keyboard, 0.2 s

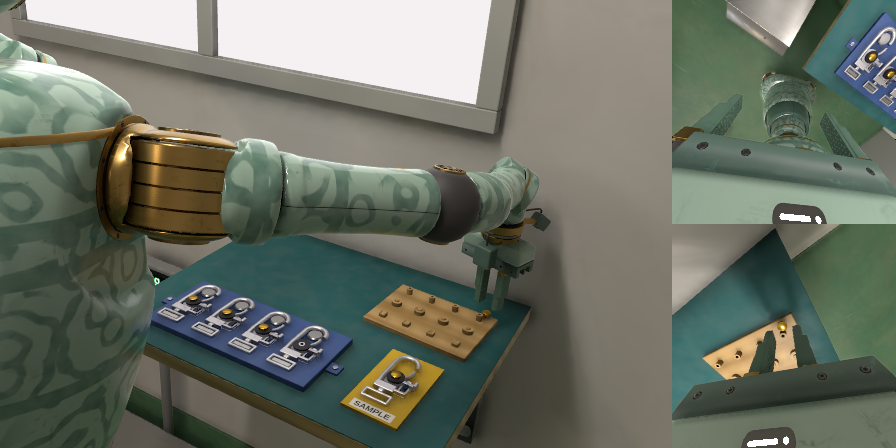R 297 577 965, 1 100 2, 66 1 -76, 25. L -416 430 900, 0 100 0, 98 0 -20, 110. Camera 629, 2 42 91, 100 -6 0

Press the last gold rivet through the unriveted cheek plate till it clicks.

R> d2 f6
